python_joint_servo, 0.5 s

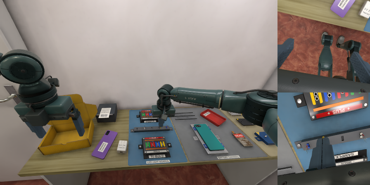R joints 88 30 -101 80 -90 78 51, 530 -151 76, 0 0 -100, 0 100 0, 0. L joints -28 134 39 124 123 -71 54, 352 222 258, 0 0 -100, 0 -100 0, 110. Torso joints 388. Base. Camera 119 -5 537, 85 -5 -52, -6 -100 0
right.servo_j([1.530, 0.519, -1.756, 1.405, -1.576, 1.361, 0.887])
right.gripper.move(0.000)
left.servo_j([-0.486, 2.334, 0.673, 2.170, 2.155, -1.247, 0.936])
left.gripper.move(0.110)
torso.move(0.388)
base.move(0.000, 0.000, 0.000)

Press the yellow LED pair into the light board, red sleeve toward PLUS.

right.servo_j([1.537, 0.644, -1.817, 1.752, -1.651, 1.314, 1.111])
left.servo_j([-0.485, 2.335, 0.674, 2.169, 2.158, -1.250, 0.935])
torso.move(0.387)
